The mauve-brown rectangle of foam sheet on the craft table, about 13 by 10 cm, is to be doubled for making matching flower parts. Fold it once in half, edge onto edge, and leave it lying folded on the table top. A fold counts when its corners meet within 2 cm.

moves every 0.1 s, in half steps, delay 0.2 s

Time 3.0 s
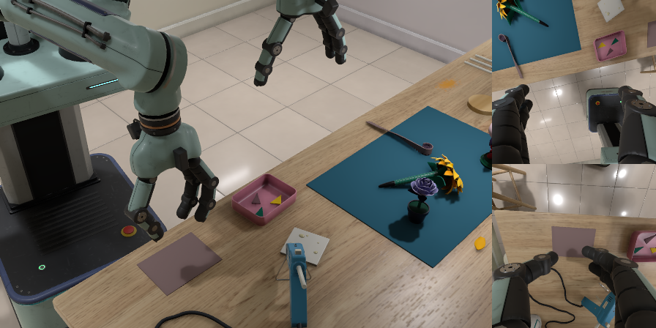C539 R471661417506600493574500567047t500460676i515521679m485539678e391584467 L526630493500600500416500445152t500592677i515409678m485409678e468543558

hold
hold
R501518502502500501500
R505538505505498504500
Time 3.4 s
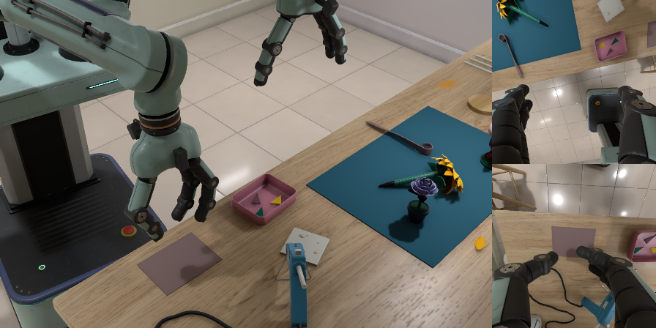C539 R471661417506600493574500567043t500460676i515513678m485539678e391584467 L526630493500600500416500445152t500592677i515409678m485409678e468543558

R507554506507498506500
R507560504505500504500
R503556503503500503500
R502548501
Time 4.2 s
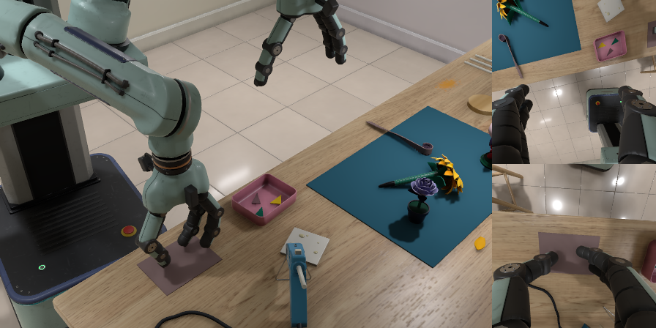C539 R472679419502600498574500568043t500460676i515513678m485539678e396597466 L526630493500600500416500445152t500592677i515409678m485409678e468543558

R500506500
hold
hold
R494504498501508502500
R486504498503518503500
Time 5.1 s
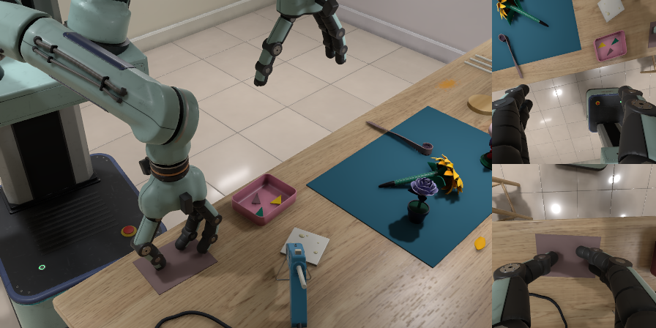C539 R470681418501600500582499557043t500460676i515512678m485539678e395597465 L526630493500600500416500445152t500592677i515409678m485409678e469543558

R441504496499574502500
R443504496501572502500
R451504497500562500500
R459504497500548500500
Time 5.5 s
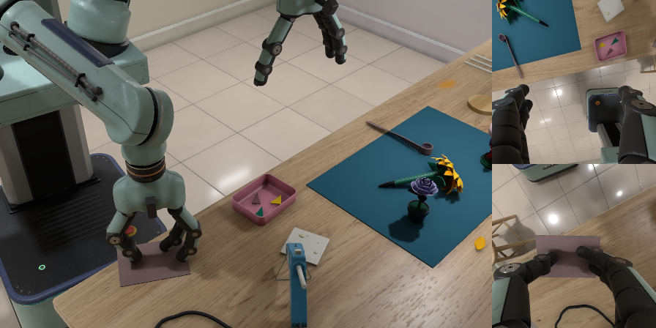C539 R460681418501600500599499514043t500460676i515513678m485539678e388585464 L526630493500600500416500445152t500592677i515409678m485409678e469543558

R471502498499532502500
R484502498499520504500
R496502501493510517500
R503500503489504526500
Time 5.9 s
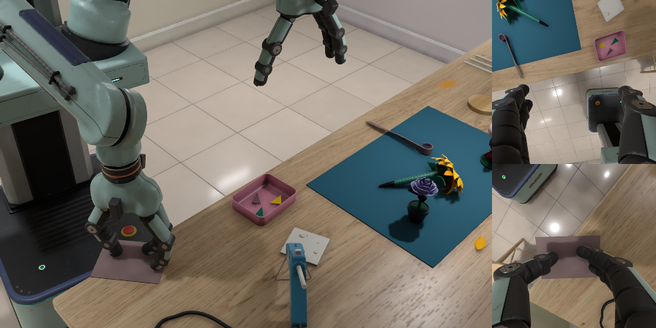C539 R452681417501600500597499477043t500460676i515513678m485539678e384577464 L526630493500600500416500445152t500592677i515409678m485409678e469543558

R505500505490500520500
hold
R498502501499500504500
R500502500
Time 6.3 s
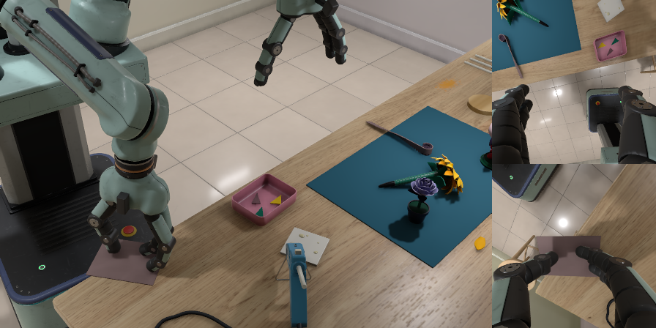C539 R452681418489599494596509473043t500460676i515512677m485539678e390581468 L526630493500600500416500445152t500592677i515409678m485409678e468543558

hold
hold
Rt500488500
Rt500477500
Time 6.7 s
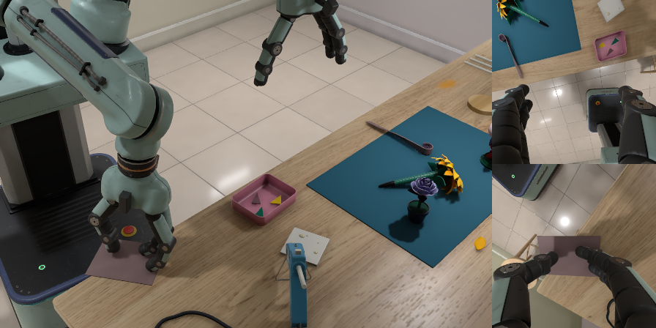C539 R452681418488599494596510473042t500460676i515511677m485538678e391581469 L526630493500600500416500445152t500592677i515409678m485409678e468543558

Rt500489502
Rt500495502
Rt500498502
Rt500495502
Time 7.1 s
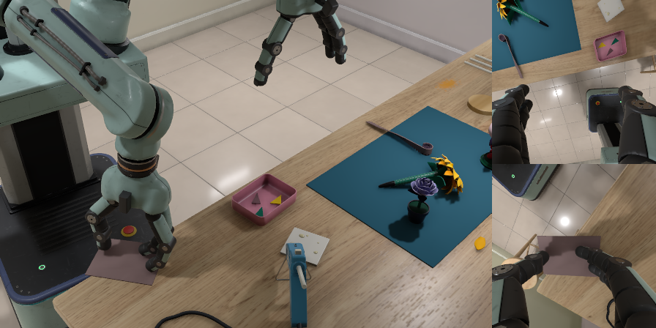C539 R452681418488599494596510473058t500444678i515511677m485538678e391581469 L526630493500600500416500445152t500592677i515409678m485409678e468543558

Rt500494501
Rt500494501
Rt500493501
Rt500493501
Rt500493500
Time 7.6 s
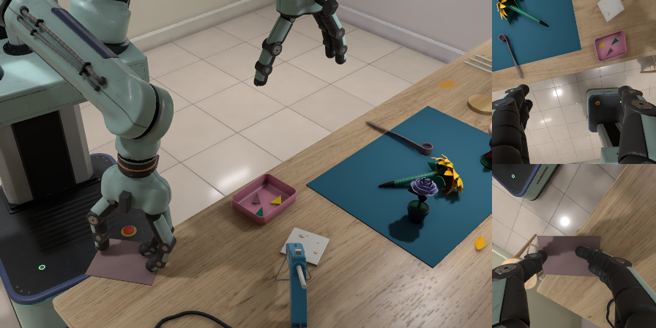C539 R452681418488599494596510473064t500438680i515511677m485538678e391581469 L526630493500600500416500445152t500592677i515409678m485409678e469543558

Rt500493500
Rt500492500
Rt500493500
R500502500501500498500t500492499
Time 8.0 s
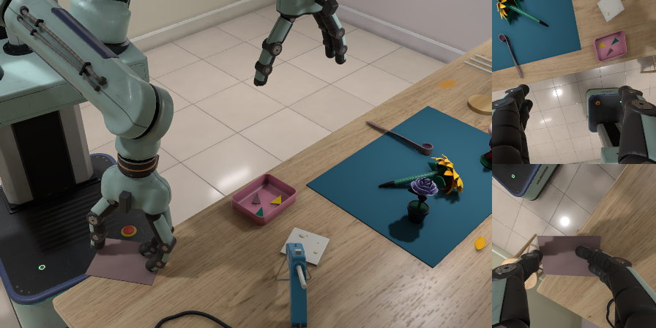C539 R452681418488599494596510473073t500429681i515511677m485538678e391581469 L526630493500600500416500445152t500592677i515409678m485409678e469543558

R498502499503500497500t500492498
R498504499504500493500t500491498
R496506499508500486500t500492498
R492506498510500478500t500493499
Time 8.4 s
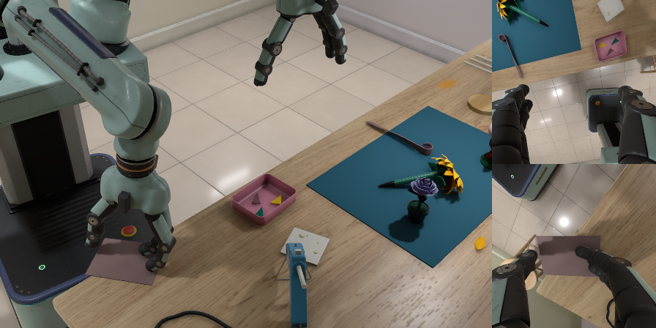C539 R452681417489599495596509473083t500419680i515511677m485538678e391581468 L526630493500600500416500445152t500592677i515409678m485409678e468543558

R490508497504500472500t500493498
R489508501495500467500t500492497e422448468
R489508503491500466500t500492496e412452465
R489508503491500464500e414462466
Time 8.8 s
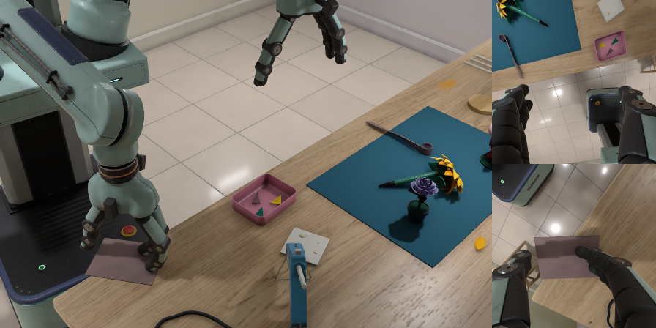C539 R451681417504600499596496473093t500409678i515511677m485539678e382575463 L526630493500600500416500445152t500592677i515409678m485409678e469543558

R489510501490500462500e418470467
R489510501488500461500e422480468
R489510501488500461500e429490472
R493510504491498464500
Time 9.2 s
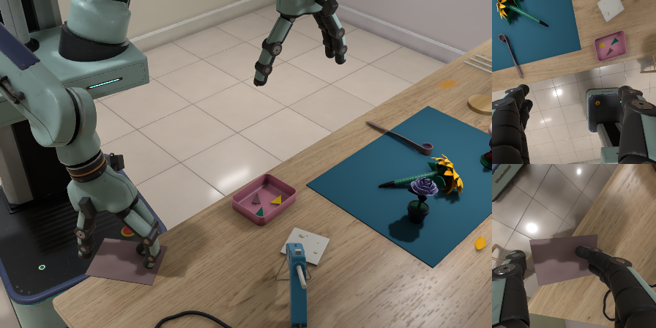C539 R450682418529595492592469474101t500401674i515511677m485539678e364566457 L526630493500600500416500445152t500592677i515409678m485409678e469543558

R495510503493498467500
R495506503494500478500
R498504501
hold
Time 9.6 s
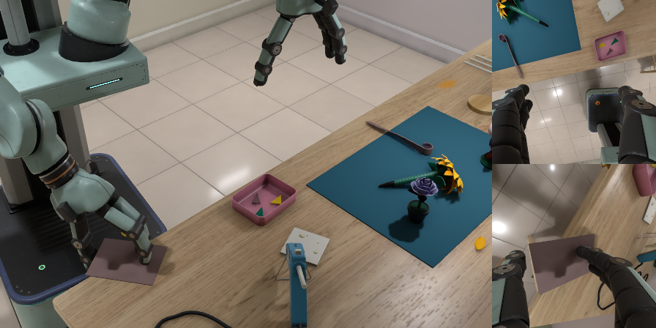C539 R449683418553583485581445478102t500401674i515512677m485539678e352564452 L526630493500600500416500445152t500592677i515409678m485409678e468543558

hold
Rt500501501
Rt500503500
Rt500506502
Rt500506502
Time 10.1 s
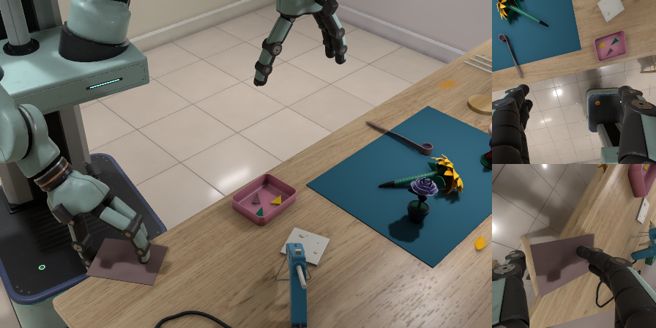C539 R449684418556581484578441478102t500401674i515513678m485539678e352564452 L526630493500600500416500445152t500592677i515409678m485409678e468543558

Rt500511503
Rt500511503
Rt500511502
Rt500511502
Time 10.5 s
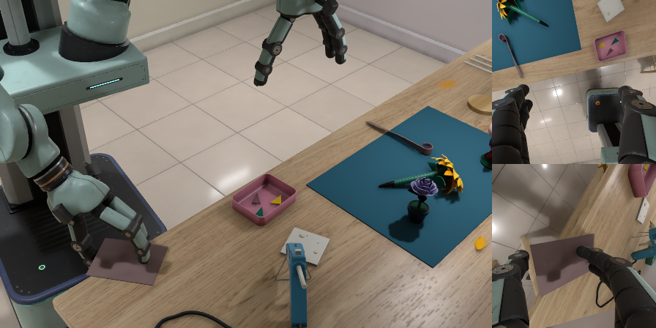C539 R449684418556581484578441478094t500409676i515513678m485539678e351564452 L526630493500600500416500445152t500592677i515409678m485409678e468543558

Rt500511501
Rt500511501
Rt500511500
Rt500511499
